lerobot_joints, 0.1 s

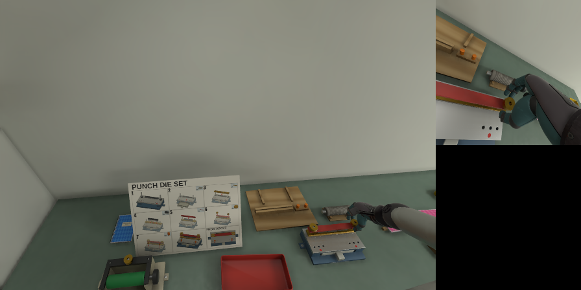R joints 85 60 40 89 -26 15 -29, 435 -437 100, -2 1 -100, 96 -28 -2, 35, tips 14 22 124, 24 72 125, 6 72 125, -10 41 66, -22 39 59. Torso joints 767. Base. Camera 27 143 846, 79 -8 -61, -10 -100 0
{"j1.pos": 84.8, "j2.pos": 59.9, "j3.pos": 40.5, "j4.pos": 89.0, "j5.pos": -25.7, "j6.pos": 15.3, "j7.pos": -29.2, "grip.pos": 37, "thumb_x.pos": 14.3, "thumb_y.pos": 21.8, "thumb_z.pos": 124.0, "index_x.pos": 23.6, "index_y.pos": 71.8, "index_z.pos": 125.4, "middle_x.pos": 6.3, "middle_y.pos": 72.0, "middle_z.pos": 125.2, "ring_x.pos": -10.2, "ring_y.pos": 40.5, "ring_z.pos": 65.5, "little_x.pos": -21.8, "little_y.pos": 39.4, "little_z.pos": 59.2, "t1.pos": 766.6, "forward.pos": 0.0, "left.pos": 0.0, "turn_left.pos": 0.0}

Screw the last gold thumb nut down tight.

{"j1.pos": 92.9, "j2.pos": 74.4, "j3.pos": 59.7, "j4.pos": 75.7, "j5.pos": -30.4, "j6.pos": 42.1, "j7.pos": -61.8, "grip.pos": 37, "thumb_x.pos": 14.5, "thumb_y.pos": 21.5, "thumb_z.pos": 123.8, "index_x.pos": 23.5, "index_y.pos": 72.1, "index_z.pos": 125.6, "middle_x.pos": 6.3, "middle_y.pos": 71.9, "middle_z.pos": 125.2, "ring_x.pos": -10.3, "ring_y.pos": 40.5, "ring_z.pos": 65.2, "little_x.pos": -21.3, "little_y.pos": 39.5, "little_z.pos": 58.9, "t1.pos": 766.4, "forward.pos": 0.0, "left.pos": -0.1, "turn_left.pos": 0.0}
